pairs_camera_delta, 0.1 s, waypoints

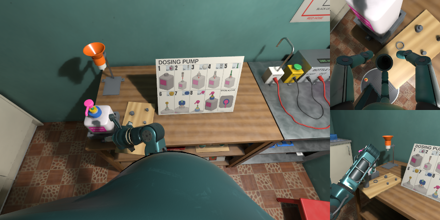R -192 123 701, -37 18 91, 92 -6 39, 63, tips 0 -40 152, 34 20 153, -35 20 152. Base. Head 8 58. Camera 757, 0 -53 -85

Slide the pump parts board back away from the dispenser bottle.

position x=+0 y=+3 z=+4 thumb thumb_x=+0 thumb_y=+0 thumb_z=+0 index index_x=+0 index_y=+0 index_z=+0 middle middle_x=+0 middle_y=+0 middle_z=+0 | head pan=+0.5 tilt=-0.8
